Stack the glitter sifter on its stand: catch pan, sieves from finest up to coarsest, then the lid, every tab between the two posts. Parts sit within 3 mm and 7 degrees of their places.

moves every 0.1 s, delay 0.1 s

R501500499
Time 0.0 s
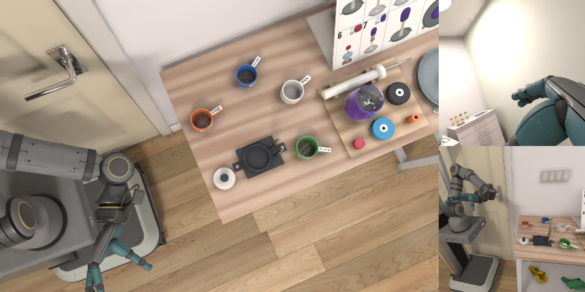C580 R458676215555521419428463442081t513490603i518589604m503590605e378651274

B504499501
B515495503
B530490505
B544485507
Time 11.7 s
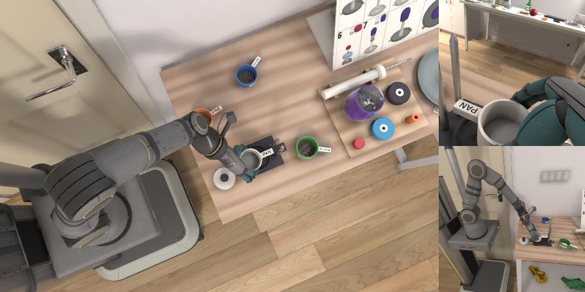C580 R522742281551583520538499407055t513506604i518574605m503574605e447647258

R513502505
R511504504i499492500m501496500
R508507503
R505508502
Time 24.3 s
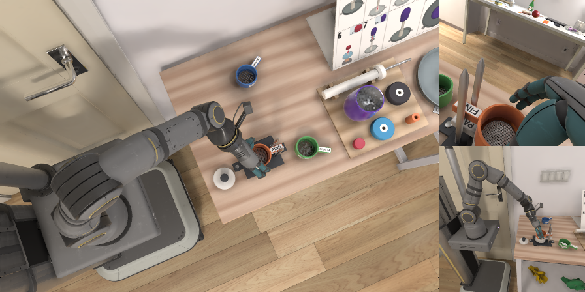C580 R527735283542589516538498408075t513495604i518583605m503583605e448647258

R542467517501510500500
R553472512501510498500e528520518
R556477506502510496500
R553490502502512494500
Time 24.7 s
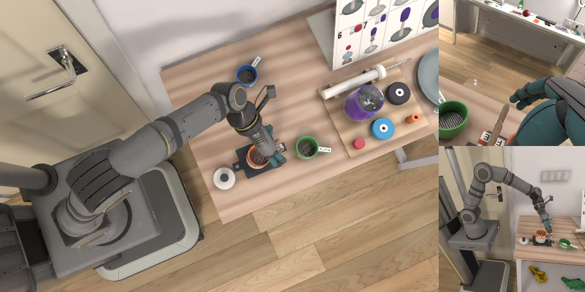C580 R539724288543589512529499404075t513495604i518583605m503583605e454651261

R546505502502516494500
R534523502501519495500
R523535503500520496500
R513542503500520497500
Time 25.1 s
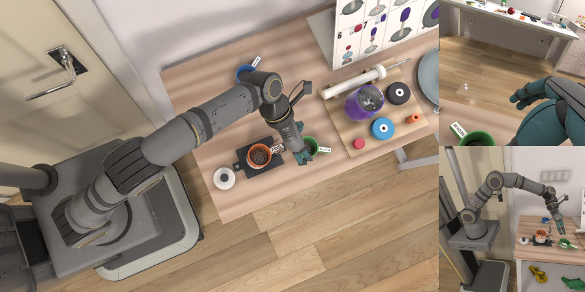C580 R555723289549587506512500401075t513495604i518583605m503583605e465662268

R507542503500518497500
R503534503501514498500
R501524501501509499500
R500513500500505500500
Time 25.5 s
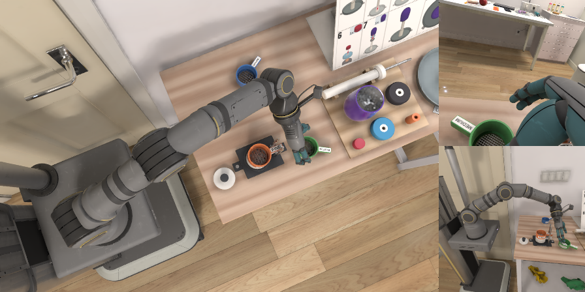C580 R559737290552585495491500400075t513495604i518583605m503583605e473676275

R499506500500502500500
hold
R500499499
hold
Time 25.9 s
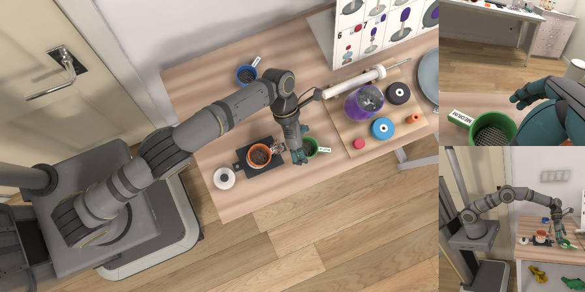C580 R559740290552585493486500401075t513495604i518583605m503583605e475679276

hold
hold
R503505500
R505510499
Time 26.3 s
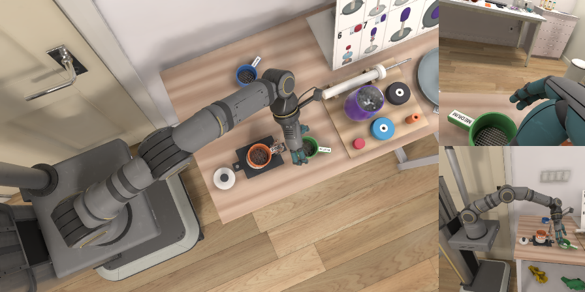C580 R559740290552585493487500401075t513495604i518583605m503583605e474679276

R507515499
R506517498
R505516499
R503513499
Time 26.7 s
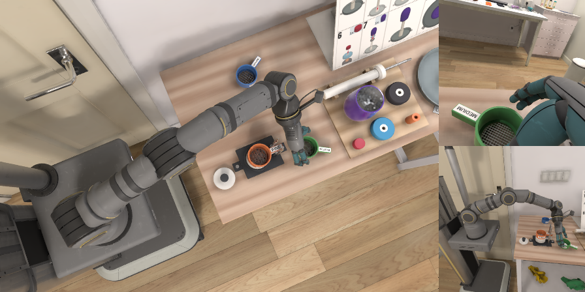C580 R561745290552585493487500401075t513495604i518583605m503583605e476683276

R502508500
hold
R500501499
hold
